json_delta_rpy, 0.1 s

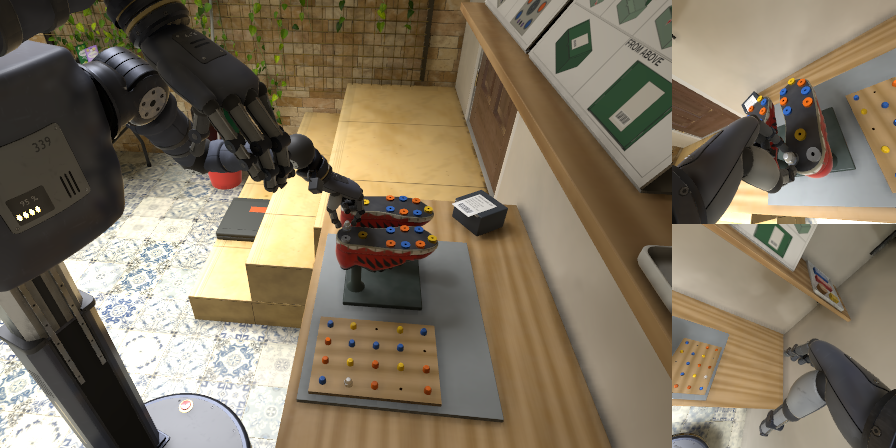R 437 55 613, 0 0 -100, 100 0 0, 96, tips 15 -12 123, 21 106 124, 4 106 125, -13 107 122, -28 104 102. L 376 471 218, 1 0 -100, -77 -64 -1, 12, tips 15 -28 124, 15 -66 125, 7 -44 74, -10 -40 66, -22 -39 59. Base. Camera 718 -269 843, -35 71 -61, 89 45 0

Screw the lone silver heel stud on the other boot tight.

{"left": {"position": {"x": 0.8, "y": 0.4, "z": 0.5}, "rotation": {"roll": 0.0, "pitch": 0.0, "yaw": 9.4}, "grip": 0.09, "thumb": {"thumb_x": -0.1, "thumb_y": -3.2, "thumb_z": 0.0}, "index": {"index_x": 0.3, "index_y": 3.6, "index_z": 0.1}}}
